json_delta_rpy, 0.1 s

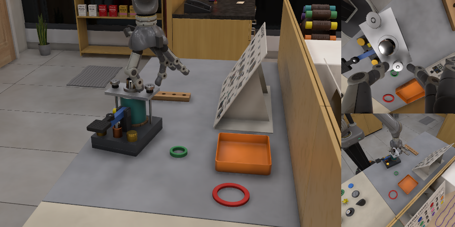R 591 264 183, 1 1 -100, 67 74 1, 46, tips 0 -36 176, 30 122 159, 0 33 178, -30 122 160. Base. Camera 812 -893 625, -12 90 -42, 99 13 -2

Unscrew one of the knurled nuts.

{"arm": {"position": {"x": -0.2, "y": -0.1, "z": -2.0}}}
